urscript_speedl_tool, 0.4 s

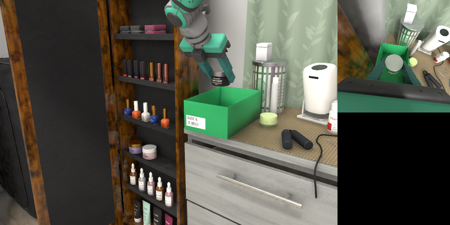R 156 171 891, 44 73 53, 77 0 -63, 57. Camera 923, -1 30 95, 100 4 0

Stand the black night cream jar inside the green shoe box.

speedl(in_tool([0.021, 0.002, 0.028, 0.00, 0.04, 0.01]), a=5)
rq_move(161)
